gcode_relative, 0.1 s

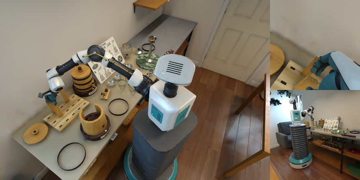R 509 -582 990, 11 12 -99, 34 -94 -7, 34, tips 15 22 124, 23 71 125, 6 71 125, -10 40 66, -22 39 60. Base. Camera 491 276 1857, -44 -51 -74, -78 63 3

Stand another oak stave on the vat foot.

G91 G1 X0.1 Y0.2 Z-6.6 A0.0 B0.0 C0.0 S33.4
